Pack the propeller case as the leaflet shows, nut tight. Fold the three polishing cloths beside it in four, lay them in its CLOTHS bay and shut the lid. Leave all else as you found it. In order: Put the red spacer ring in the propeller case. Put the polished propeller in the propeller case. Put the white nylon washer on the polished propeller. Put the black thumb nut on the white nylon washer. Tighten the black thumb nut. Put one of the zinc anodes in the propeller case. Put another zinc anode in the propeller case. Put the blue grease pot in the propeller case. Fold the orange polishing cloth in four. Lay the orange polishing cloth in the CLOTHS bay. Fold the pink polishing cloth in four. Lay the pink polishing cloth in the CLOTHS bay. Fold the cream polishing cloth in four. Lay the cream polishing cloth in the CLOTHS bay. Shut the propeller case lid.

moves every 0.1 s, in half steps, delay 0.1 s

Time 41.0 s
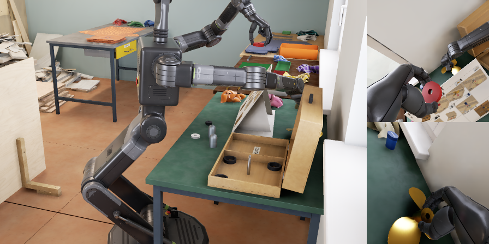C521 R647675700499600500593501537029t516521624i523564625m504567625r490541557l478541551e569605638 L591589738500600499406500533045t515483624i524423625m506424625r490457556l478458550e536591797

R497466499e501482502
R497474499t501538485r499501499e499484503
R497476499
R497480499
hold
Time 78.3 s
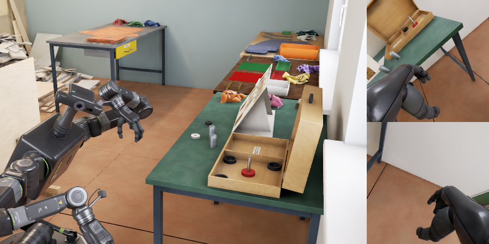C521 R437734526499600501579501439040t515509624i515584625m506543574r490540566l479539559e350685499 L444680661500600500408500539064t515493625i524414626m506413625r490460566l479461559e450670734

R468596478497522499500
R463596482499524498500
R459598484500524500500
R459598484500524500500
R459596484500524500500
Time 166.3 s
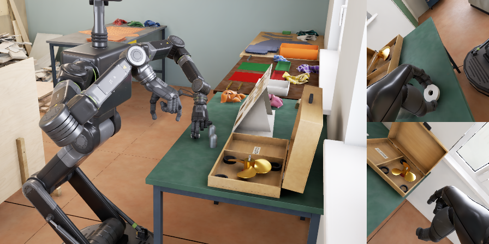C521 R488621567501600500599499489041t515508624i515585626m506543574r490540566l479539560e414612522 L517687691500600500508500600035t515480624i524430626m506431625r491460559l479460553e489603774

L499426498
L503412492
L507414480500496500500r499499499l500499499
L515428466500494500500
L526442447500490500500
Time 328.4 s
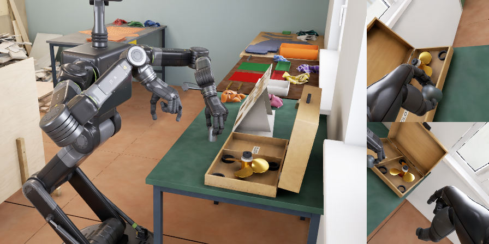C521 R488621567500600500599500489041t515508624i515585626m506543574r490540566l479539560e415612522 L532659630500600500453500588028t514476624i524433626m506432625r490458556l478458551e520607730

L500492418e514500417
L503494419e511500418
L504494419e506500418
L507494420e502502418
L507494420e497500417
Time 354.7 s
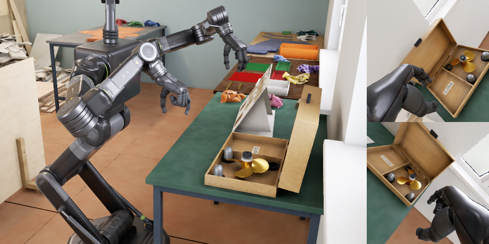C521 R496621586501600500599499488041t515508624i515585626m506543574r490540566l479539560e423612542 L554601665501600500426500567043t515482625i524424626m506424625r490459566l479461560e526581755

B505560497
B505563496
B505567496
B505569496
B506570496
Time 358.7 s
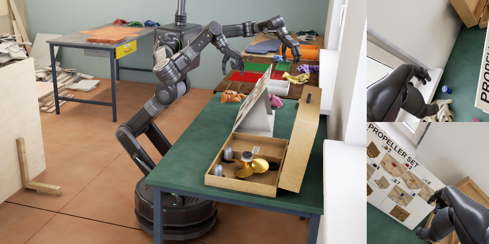C521 R560621720500600500598500482041t515508624i515585626m506543574r490540566l479539560e484612680 L646622788516599496446512583054t515488625i524418626m506418625r490459566l479461560e603594883

L539578474497512488500
L534582472498510490500
L532584472498510490500
L529584471499510492500e504540466
L526578474501510491500e502534467
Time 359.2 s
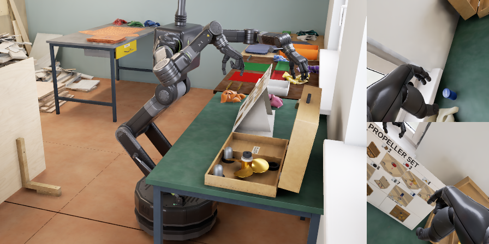C521 R560621720500600500598500482041t515508624i515585626m506543574r490540566l479539560e484612680 L657643780524597493455518588054t515488625i524418626m506418625r490459566l479461560e604605877

L523570476501508491500e502530467
L519554482500506494500
L515540488499504496500
L509518494
hold
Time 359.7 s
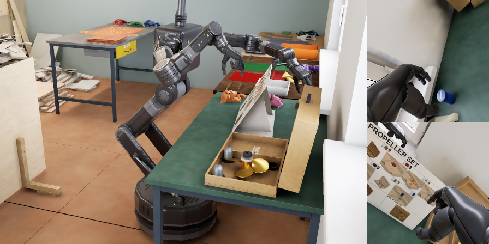C521 R560621720500600500598500482041t515508624i515585626m506543574r490540566l479539560e484612680 L663659774529595492462519591054t515488625i524418626m506418625r490459566l479461560e605612870

L498496501499500498500
hold
hold
L503510501
L506524500
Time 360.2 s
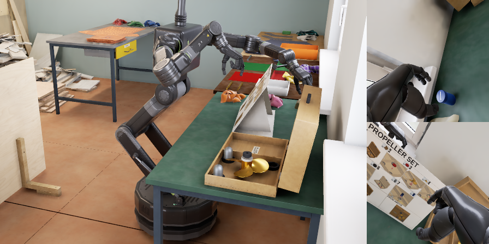C521 R560621720501600500598499482041t515508624i515585626m506543574r490540566l479539560e484612680 L663660774530595491463520591054t515488625i524418626m506418625r490459566l479461560e604613869

L510540498
L514546497
L514550497
L511544496
L509534496
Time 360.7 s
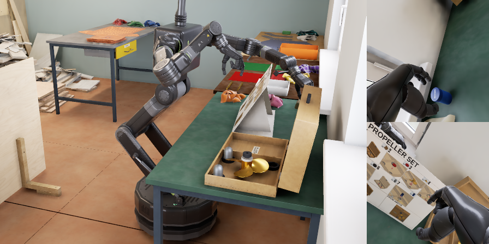C521 R560621720500600500598500482041t515508624i515585626m506543574r490540566l479539560e484612680 L666670773530595491463520591054t515488625i524418626m506418625r490459566l479461560e604618865

L506524498
L503512501
L501502502
hold
hold
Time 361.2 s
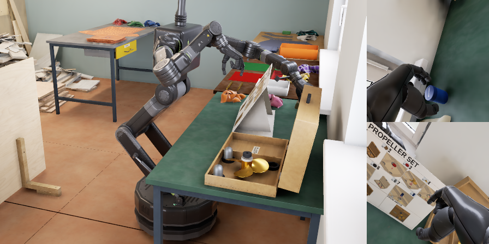C521 R560621720500600500598499482041t515508624i515585626m506543574r490540566l479539560e484612680 L668676772530595491463520591054t515488625i524418626m506418625r490459566l479461560e603621863

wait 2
L499498503
L499500503
L501504502
L501506502
L500508500
L500508500
L503508501
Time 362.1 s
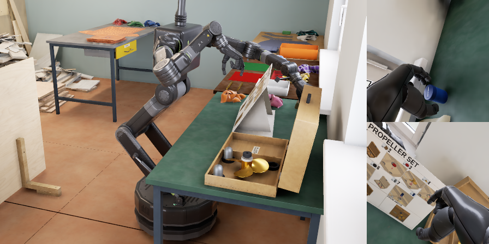C521 R560621720500600500598500482041t515508624i515585626m506543574r490540566l479539560e484612680 L668677772530595491463520591054t515488625i524418626m506418625r490459566l479461560e603622862

L503508501
L503508501
L501508502
L503508501
L503508501
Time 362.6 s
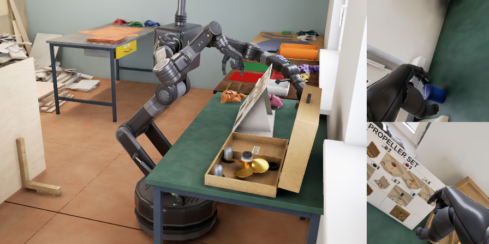C521 R560621720500600500598500482041t515508624i515585626m506543574r490540566l479539560e484612680 L669680772530595491463520591054t515488625i524418626m506418625r490459566l479461560e603623861

L502506499
L501504502
hold
L499500503
hold
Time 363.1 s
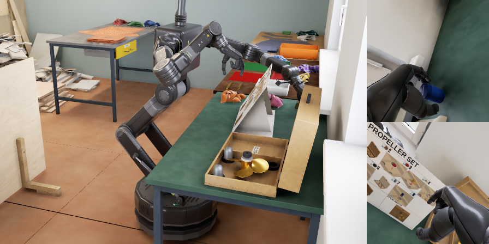C521 R560621720500600500598500482041t515508624i515585626m506543574r490540566l479539560e484612680 L670682772530595491463520591054t515488625i524418626m506418625r490459566l479461560e602624859

hold
Lt500493500i500505500m500505500
hold
Li500505500m500505500
Lt500495500i500506500m500505500
Lt500495500i500505500m500505500
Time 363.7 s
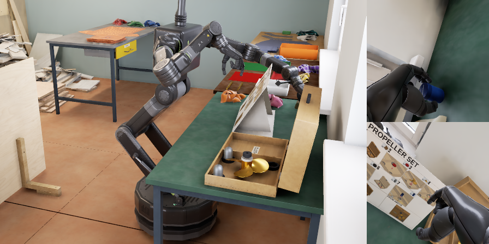C521 R560621720500600500598500482041t515508624i515585626m506543574r490540566l479539560e484612680 L670682772530595491463520591043t515481625i524423626m506423625r490459566l479461560e602624859

Li500506500m500505500
Lt500495500i500506500m500505500
Lt500495500i500506500m500505500
Lt500499500i500501500m500505500
Lt501493498i499503499m500502499l500500499
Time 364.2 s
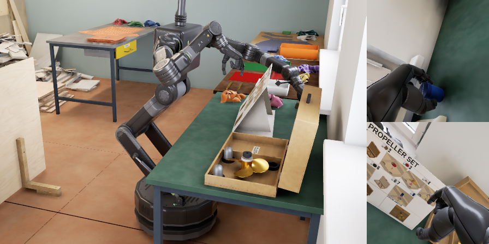C521 R560621720500600500598500482041t515508624i515585626m506543574r490540566l479539560e484612680 L670682772530595491463520591032t515477625i524431626m506430626r490459566l479461560e602624859

Lt501487496i499506498m500504498r500500497l500500497
Lt502481495i499508498m500506497
Lt501483496r500500497
Li499509498m500507498r500500497l501499498
Ll501499498
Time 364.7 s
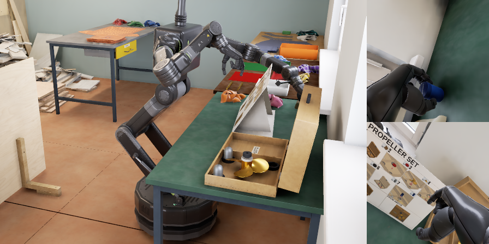C521 R560621720500600500598500482041t515508624i515585626m506543574r490540566l479539560e484612680 L670682772530595491463520591030t515475624i524431625m506430625r490460563l479461557e602624859

Lr500500497l501499498
Lr500500497l500500498
L499494503
L497480503501500502500r500499497l500500498
L498460505502500506500e505472507
L497436510504502509500e509460507
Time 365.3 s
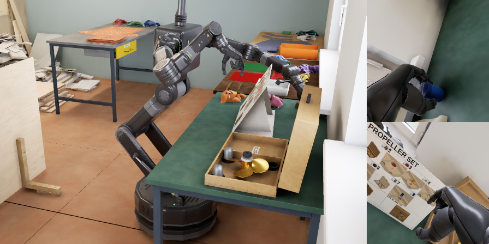C521 R560621720500600500598500482041t515508624i515585626m506543574r490540566l479539560e484612680 L670681772529595492463520591030t515476624i524431625m506430625r490459559l479460553e602624860

L498422516505504513500t502484496r500499498l500499499e509456507
L501420525507508517500e508460503
L505420535508510520500
L501424540505510519500
L494426543503508514500
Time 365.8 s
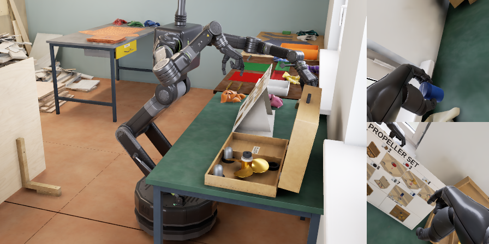C521 R560621720500600500598500482041t515508624i515585626m506543574r490540566l479539560e484612680 L670664777518598495465511593030t515476624i524431625m506431625r490458556l478459552e604614861

L486430551
L479430551503502501500
L477432552
L477432550499500498500e495468558
L477436550e491468559
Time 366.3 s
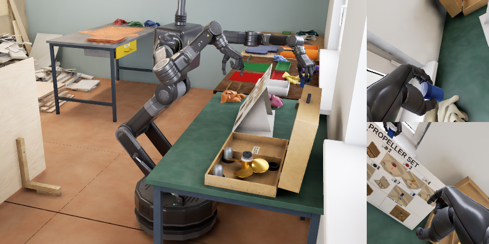C521 R560621720500600500598500482041t515508624i515585626m506543574r490540566l479539560e484612680 L666647788512599497468507595030t515476624i524431625m506431625r490458556l478459552e605606872

L473434547499500496500
L466434539499500496500
L460434529499498496500
L452434519498498494500
L445436513498496494500
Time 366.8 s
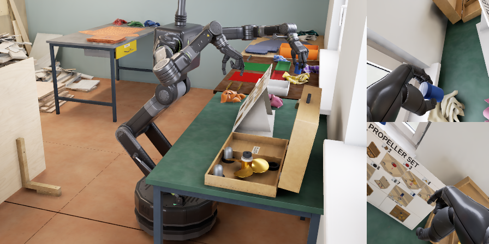C521 R560621720500600500598500482041t515508624i515585626m506543574r490540566l479539560e484612680 L658629799516599496467509594030t515476624i524431625m506431625r490458556l478459552e602599886

L444434509497496493500
L443434508497496493500
L443436508497496493500e486472529
L441434508495496493500e485472527
L441436508497496493500e486470525
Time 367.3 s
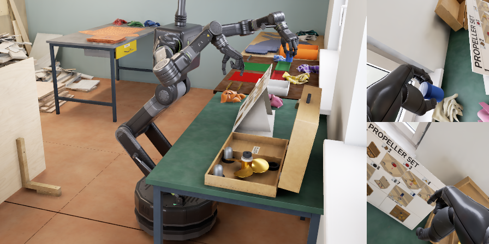C521 R560621720500600500598500482041t515508624i515585626m506543574r490540566l479539560e484612680 L644613801523597493465515593030t515476624i524431625m506431625r490458556l478459552e599593895

L444434509497496493500
L447442508498496494500
L452446508498498494500
L462458507499498496500
L472468505499498496500
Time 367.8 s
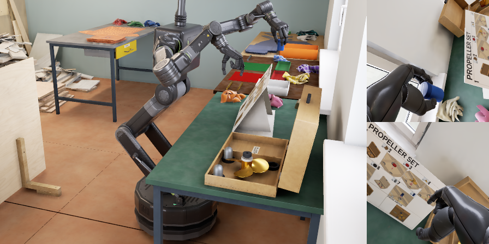C521 R560621720500600500598500482041t515508624i515585626m506543574r490540566l479539560e484612680 L631599803529595492463519591030t515476624i524431625m506431625r490458556l478459552e595587900

L484482502
L494492500
hold
hold
hold
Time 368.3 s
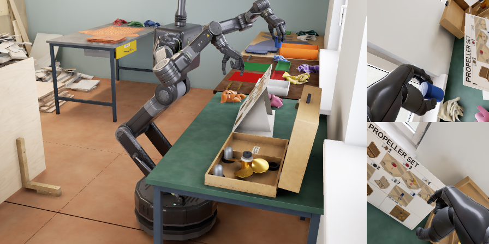C521 R560621720500600500598500482041t515508624i515585626m506543574r490540566l479539560e484612680 L629596803530595492463520591030t515476624i524431625m506431625r490458556l478459552e595585900

B500499500
B500494500
B500488500
B501481501
L495496493 B501474501
B501467501
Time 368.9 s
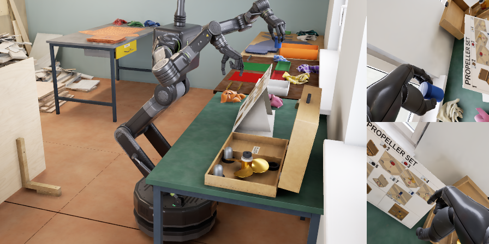C521 R559621717500600499598500482041t515508624i515585626m506543574r490540566l479539560e482612676 L628596800530595491463520591030t515476624i524431625m506431625r490458556l478459552e593585896

B501462501
B502457502
B502452502
B502447502
B502443502
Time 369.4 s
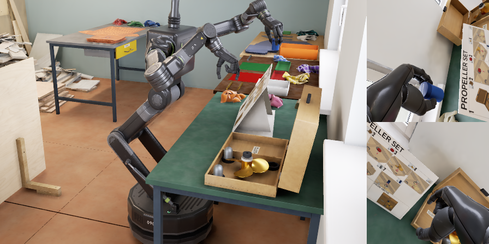C521 R552621698500600500598500482041t515508624i515585626m506543574r490540566l479539560e475612657 L620596781530595492462520590030t515476624i524431625m506431625r490458556l478459552e585585878

B503438502
B503435502
B502433502
B502432502
B503430502
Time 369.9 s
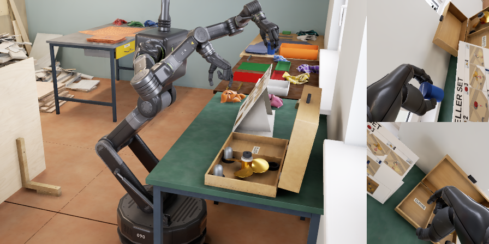C521 R540621668500600500599500483041t515508624i515585626m506543574r490540566l479539560e465612627 L608596752530595492461520590030t515476624i524431625m506431625r490458556l478459552e572585848

B503429503
B503429503
B502431502
B502432502
B503434502
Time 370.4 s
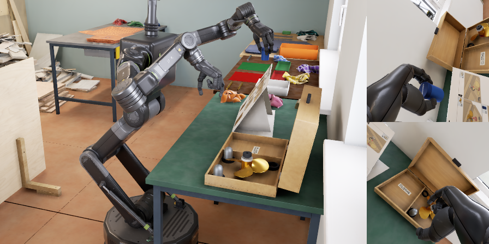C521 R529621637500600500599500484041t515508624i515585626m506543574r490540566l479539560e452612592 L596596722530595492461520590030t515476624i524431625m506431625r490458556l478459552e558585815

B503435502
B502439502
B502443502
B502447502
B502451502
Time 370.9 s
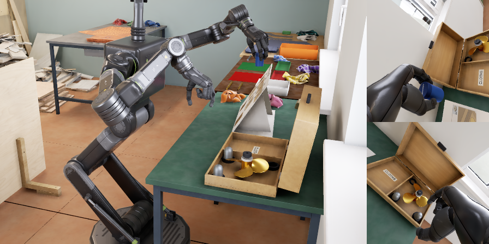C521 R518621606500600500599500485041t515508624i515585626m506543574r490540566l479539560e442612562 L584596691530595493460520590030t515476624i524431625m506431625r490458556l478459552e546585785

B502456502
B501462501
B501469501
B501475501
B501481501
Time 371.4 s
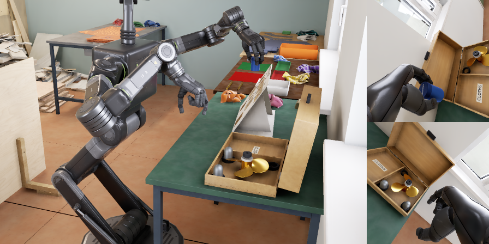C521 R510621583501600500599500485041t515508624i515585626m506543574r490540566l479539560e435612541 L575596668530595493460520589030t515476624i524431625m506431625r490458556l478459552e538585765

B500487500
hold
hold
hold
hold
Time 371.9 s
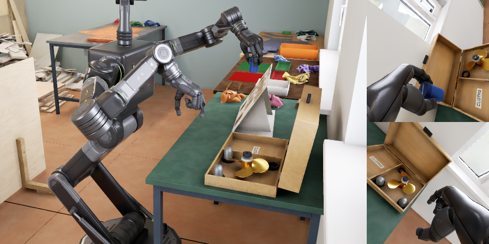C521 R508621578501600500599499485041t515508624i515585626m506543574r490540566l479539560e433612536 L573596664530595493459520589030t515476624i524431625m506431625r490458556l478459552e536585760

hold
hold
L500512485
L503528469
L508546450500502500500
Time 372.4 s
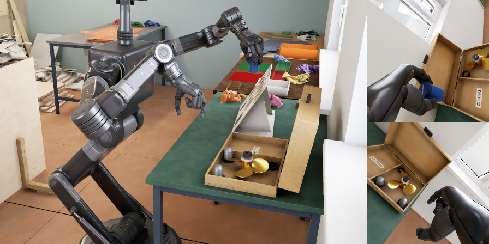C521 R508621579501600500599499485041t515508624i515585626m506543574r490540566l479539560e433612536 L574597663531595493459520589030t515476624i524431625m506431625r490458556l478459552e536585759

L510556438
L510564432500502500500
L509564430500502500500
L510562432
L510562432499502498500e520518447
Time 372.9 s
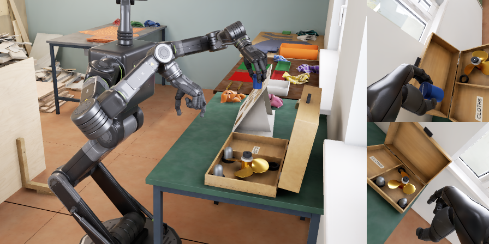C521 R508621579500600500599500485041t515508624i515585626m506543574r490540566l479539560e433612536 L576611648530595493461519590030t515476624i524431625m506431625r490458556l478459552e542590748

L510562434
L510562434498502501500
L511564435498502501500
L513566439
L517570444499502498500
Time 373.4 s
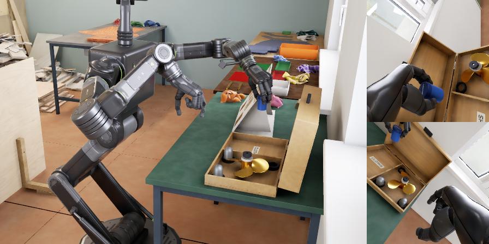C521 R508621579500600500599500485041t515508624i515585626m506543574r490540566l479539560e433612536 L579627630529595492462519591030t515476624i524431625m506431625r490458556l478459552e547596734

L518572448
L521576451
L520576453e500536451
L522578459e498534451
L521578466
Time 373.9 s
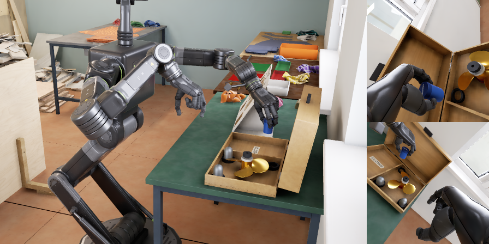C521 R508621579500600500599500485041t515508624i515585626m506543574r490540566l479539560e433612536 L584647617529595492463519591030t515476624i524431625m506431625r490458556l478459552e548606720

L519578477
L516570485
L512556493
L508540499
L503520501
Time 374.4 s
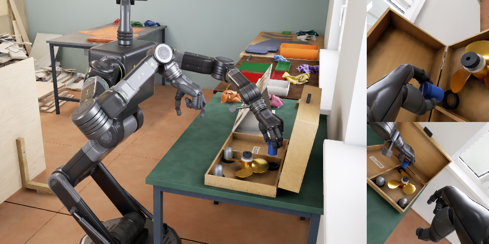C521 R508621579500600500599500485041t515508624i515585626m506543574r490540566l479539560e433612536 L589665610530595492463519591030t515476624i524431625m506431625r490458556l478459552e547615712

hold
hold
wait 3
L501496504
hold
hold
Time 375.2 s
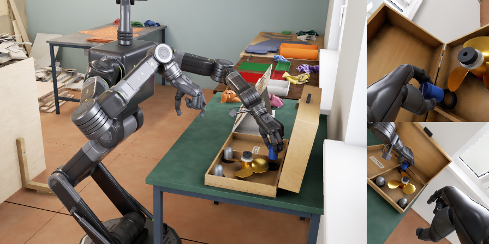C521 R508621579500600500599500485041t515508624i515585626m506543574r490540566l479539560e433612536 L589668610530595492463520591030t515476624i524431625m506431625r490458556l478459552e546617712

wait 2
L499500503
L499504503
L499508503
L499508503
L499508503
